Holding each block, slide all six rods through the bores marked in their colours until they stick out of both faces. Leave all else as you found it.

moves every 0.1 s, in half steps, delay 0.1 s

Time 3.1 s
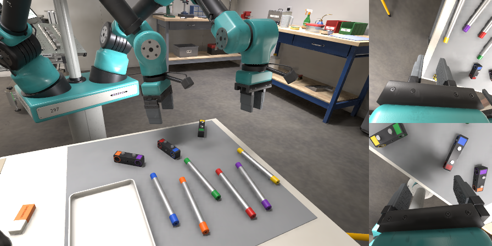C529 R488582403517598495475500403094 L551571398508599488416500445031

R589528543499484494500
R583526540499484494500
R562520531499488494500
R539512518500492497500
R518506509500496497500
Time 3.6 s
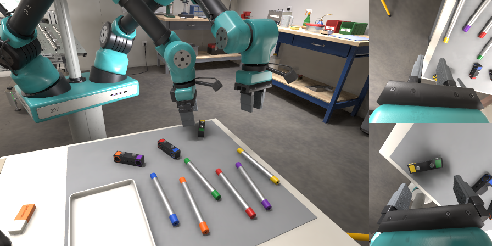C529 R509589413522598497488500401094 L551571398508599488416500445031

R509502505
hold
hold
R501502498
R508506499499500494500
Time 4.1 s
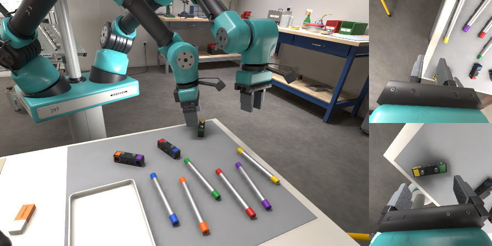C529 R511589414523597497489500401094 L551571398508599488416500445031

R517510498499500489500
R529518495498500483500
R538526494497500478500
R531526496496500479500
R520522498498500483500
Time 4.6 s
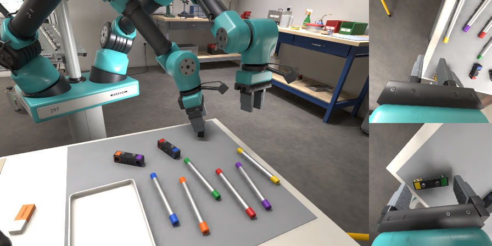C529 R518594413536593495489499401094 L551571398508599488416500445031

R514518498500500487500
R511516499500500490500
R508512499499500492500
R504508501
hold
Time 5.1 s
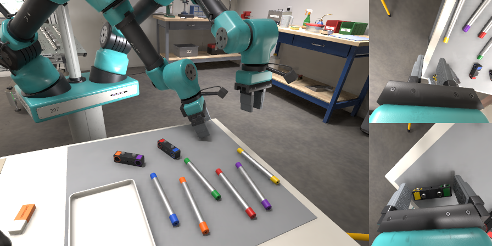C529 R521598413544589494489499401094 L551571398508599488416500445031

R500500500501500498500
hold
hold
R500500500500500500460
R500500500500500500460
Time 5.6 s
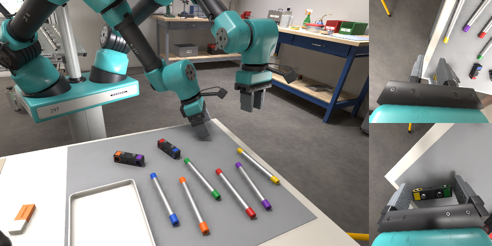C529 R521599413545589495489500401092 L551571398508599488416500445031

R500500500500500500460
R500500500500500500460
R500498500500500500490
R500486500500500500490
R498470499500498500490
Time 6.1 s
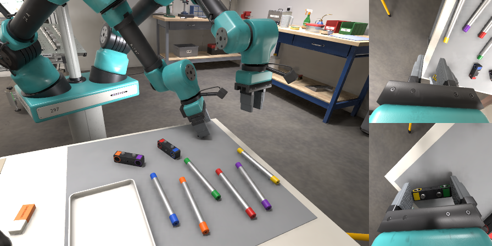C529 R521598413545589495488500401080 L551571398508599488416500445031

R493462492500494500500
R488462483500490503500
R485462480500488503500
R484464482500486503500
R477476477499482504500
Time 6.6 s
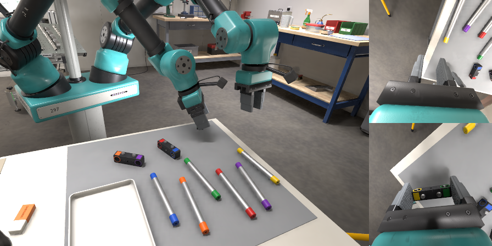C529 R518588409545589499497500400080 L551571398508599488416500445031

R476492473499478507500
R474496469498478509500
R469498462498474512500
R462500455498468512500 L498502499
R459502449498466512500 L494510495498502499500
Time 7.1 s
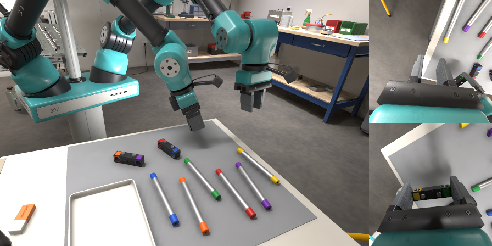C529 R511586400538592507519500402080 L551571398508599488416500445031

R459502449496464512500 L489522488
R455502447497464510500 L477544477497504498500
R457502445497464508500 L467562464495508496500
R458502446498464503500 L464566461495508496500
R457502448499464502500 L466560465494506498500
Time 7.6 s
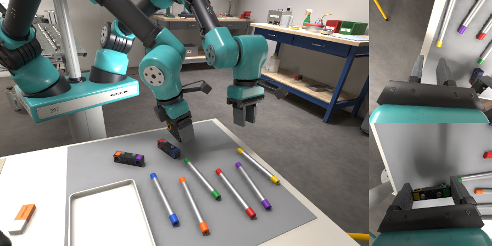C529 R499587386526595515551500414080 L546582392509598485414500449031

R458500446501464498500 L476542476496504499500
R460500448505464497500 L487526487498504499500
R460500450508464493500 L494512495498502499500
R459500449509464492500 L495506496
R459500449509466492500
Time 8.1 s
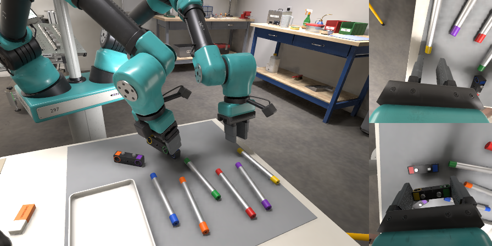C529 R487587372523594527577500436080 L541591387510598482412500452031

R460502450511466493500 L500502500
R462502452511466496500
R459502449510464497500
R459500452505466497500
R464500456503470500500
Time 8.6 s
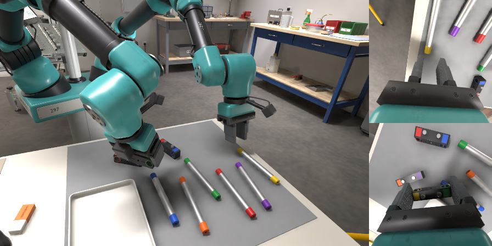C529 R476587358516589542594500465080 L541591387510598482412500452031

R474500469502478501500
R485502480500488500500
R493500489498494499500
hold
hold
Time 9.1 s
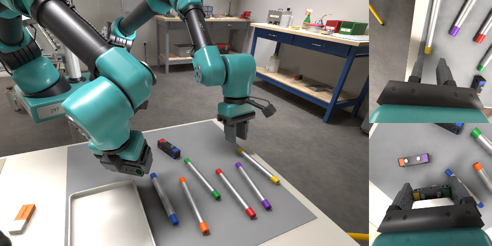C529 R471587352510589544598500479080 L541591387510598482412500452031

hold
L510510490500502500500
L521520481500504500500
L526532474500504500500
L524538473500504500500
L516534480
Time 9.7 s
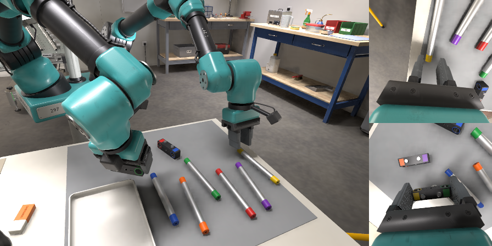C529 R471587352510589544598500479080 L545595383509598482411500454031

L507522488
L502510494
hold
hold
hold
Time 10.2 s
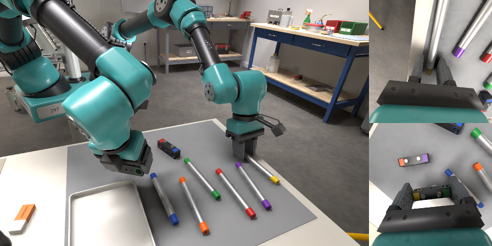C529 R471587352510589544598500479080 L547600380509598482411500454030

L501502498498500499469
hold
hold
hold
hold
hold
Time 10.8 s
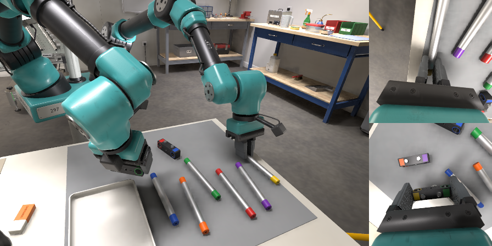C529 R471587352510589544598500479080 L547600380509598481411500454014

L500500500
L500486500
L496468502
L476444504500506500500
L453432508500514500500
L428440514500520500500
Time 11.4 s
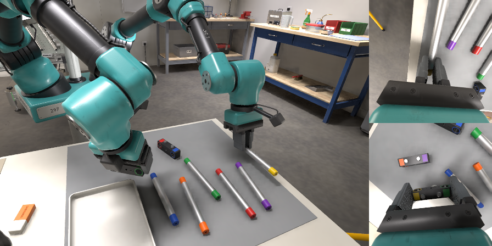C529 R471587352510589544598500479080 L543591380509598481409500458014

L409462517502524501500
L398478519502526501500
L393488519502528501500
L395494519502528501500
L394498521500528500500
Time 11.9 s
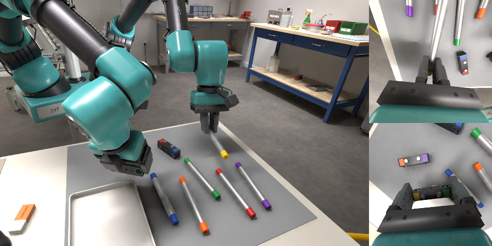C529 R471587352510589544598500479080 L517583385504598480402500480014

L394498521499528502500
L395498519500528503500
L394498518502526501500
L394498515502528501500
L403496510500526500500
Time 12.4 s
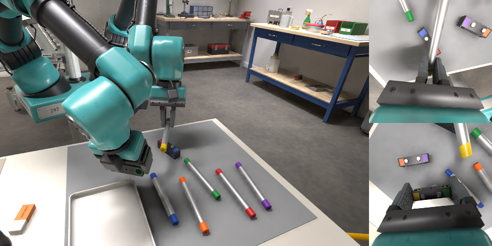C529 R471587352510589544598500479080 L488583391499598480400500507014

L418498501500520500500
L443500491502514501500
L470500484
L490500487499502502500
L498500496
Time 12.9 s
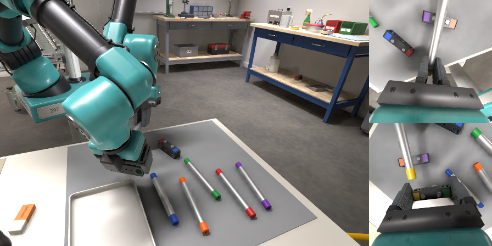C529 R471587352510589544598500479080 L472582389496598481402500520014

hold
hold
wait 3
L498510493
L496520486
L494522482
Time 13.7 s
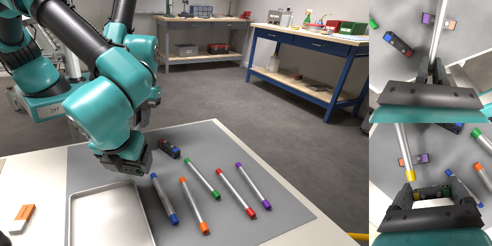C529 R471587352510589544598500479080 L472583389495598480402500521014

L495518481
L497512485
L497506490
L496502492
L497500490
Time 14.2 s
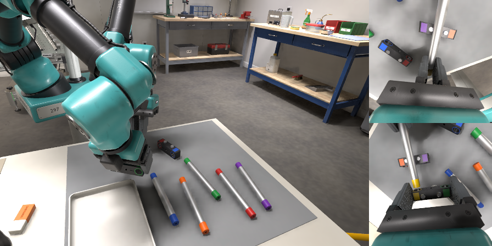C529 R471587352510589544598500479080 L470587385495598480402500521014

L499500489
L499500489
L498500493
hold
hold
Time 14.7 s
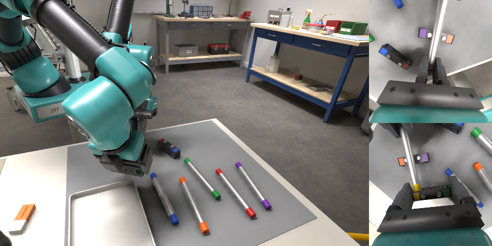C529 R471587352510589544598500479080 L470587382495598480402500521014

hold
L499500492
L498500483
L496500479
L495500481
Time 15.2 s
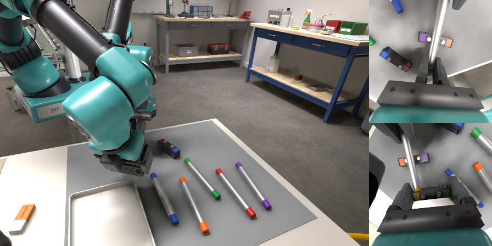C529 R471587352510589544598500479080 L469587380496598480402500521014

L496500486
hold
hold
hold
L497500488
L494498472
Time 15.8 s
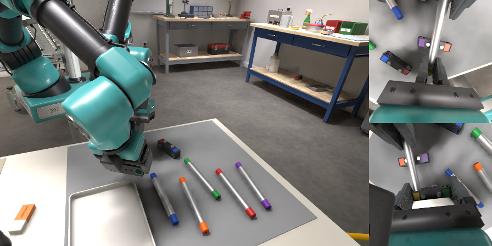C529 R471587352510589544598500480080 L469588377496598480402500521014

L490500454500500500500
L488498442
L490498448
L493498464
R500500503 L495500481498500499500
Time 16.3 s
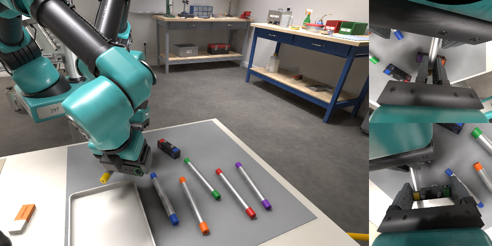C529 R471587351510589544598500480080 L466587366495598481402499521014

hold
hold
hold
L501500498500500500514
hold
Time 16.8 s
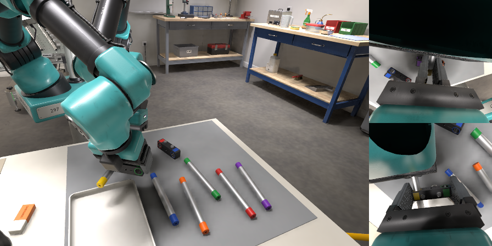C529 R471587351510589545598500480080 L466587364496598480402500521015

L500500500
hold
L502492504
L504480514
L521476522502492501500
